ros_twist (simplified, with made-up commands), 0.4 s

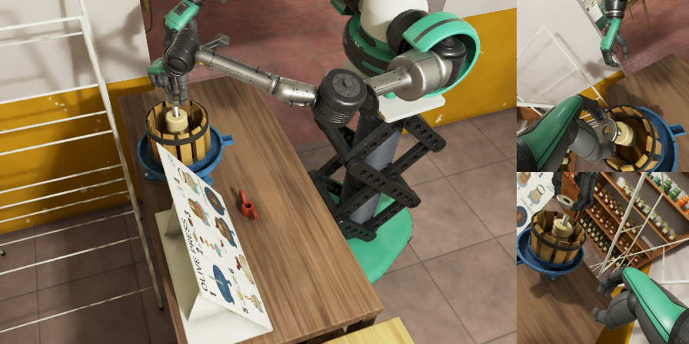R 540 -240 232, 0 1 -100, 94 34 0, 26, tips 15 26 124, 24 67 125, 6 67 125, -10 40 66, -21 39 60. L 617 6 277, 0 -2 -100, -26 97 -2, 42, tips 16 -16 124, 23 -73 125, 6 -73 125, -10 -43 56, -22 -42 51. Base. Camera 758 940 1018, -25 -63 -74, -94 34 2

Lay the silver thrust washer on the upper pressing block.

right_twist: {linear: {x: 0.000, y: 0.000, z: 0.000}, angular: {x: 0.00, y: 0.00, z: 0.00}}
right_gripper: {position: 0.026}
right_thumb: {thumb_x: 0.000, thumb_y: 0.000, thumb_z: 0.000}
right_index: {index_x: 0.000, index_y: 0.000, index_z: 0.000}
right_middle: {middle_x: 0.000, middle_y: 0.000, middle_z: 0.000}
right_ring: {ring_x: 0.000, ring_y: 0.000, ring_z: 0.000}
right_little: {little_x: 0.000, little_y: 0.000, little_z: 0.000}
left_twist: {linear: {x: 0.005, y: -0.023, z: -0.035}, angular: {x: 0.01, y: 0.01, z: -0.03}}
left_gripper: {position: 0.027}
left_thumb: {thumb_x: 0.000, thumb_y: 0.000, thumb_z: 0.000}
left_index: {index_x: 0.000, index_y: 0.000, index_z: 0.000}
left_middle: {middle_x: 0.000, middle_y: 0.000, middle_z: 0.000}
left_ring: {ring_x: 0.000, ring_y: 0.000, ring_z: 0.000}
left_little: {little_x: 0.000, little_y: 0.000, little_z: 0.000}
cmd_vel: {linear: {x: 0.000, y: 0.000}, angular: {z: 0.000}}
